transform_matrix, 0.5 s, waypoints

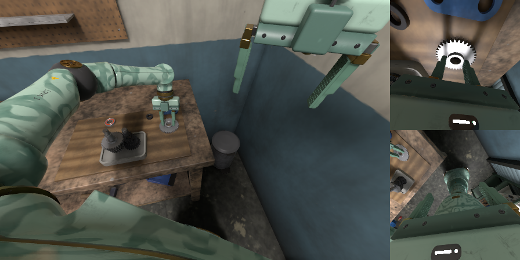R 346 -39 399, 0 0 -100, 0 -100 0, 110. L 500 283 39, -33 -10 -94, 29 -96 0, 39. Base. Camera 120 24 543, 59 20 -78, 32 -95 0
right matrix: 1.000 0.000 -0.002 0.346 0.000 -1.000 0.000 -0.039 -0.002 0.000 -1.000 0.399; gripper: 0.110
left matrix: 0.901 0.286 -0.325 0.500 0.268 -0.958 -0.098 0.283 -0.340 0.001 -0.941 0.039; gripper: 0.039
base: 0.000 0.000 0.000

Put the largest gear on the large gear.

right matrix: 1.000 0.000 -0.001 0.346 0.000 -1.000 0.000 -0.039 -0.001 0.000 -1.000 0.399
left matrix: 0.900 0.291 -0.324 0.497 0.273 -0.957 -0.099 0.284 -0.339 0.001 -0.941 0.064; gripper: 0.022
